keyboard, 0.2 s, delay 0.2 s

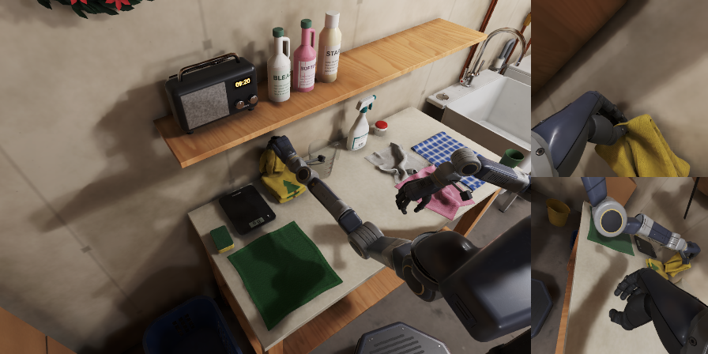R 466 903 687, 0 100 0, -100 0 -2, 26, tips 15 26 124, 21 67 125, 4 67 125, -13 68 122, -28 70 109. L 3 858 1006, -44 56 71, 29 83 -47, 0, tips 15 -40 124, 22 -53 126, 3 -52 126, -12 -47 122, -28 -49 109. Base. Camera 1055, -3 72 69, 100 5 0

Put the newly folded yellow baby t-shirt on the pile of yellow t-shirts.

L> d8 f6 s12
